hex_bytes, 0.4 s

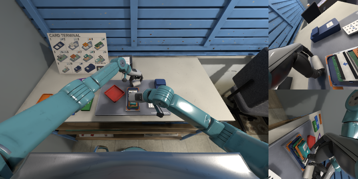R 7 495 299, 0 82 57, -100 0 -1, 5, tips 16 33 124, 16 61 125, 6 44 75. L 15 555 462, 2 100 -2, -90 1 -43, 35, tips 15 -12 125, 16 -80 125, 6 -44 65. Base. Head 0 54. Camera 599, 0 81 58, 100 0 0

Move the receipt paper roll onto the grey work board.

800800800800800800F308008008008008008008008008008008008008008008009957FE86C8027FB79F805800800800800800800800800
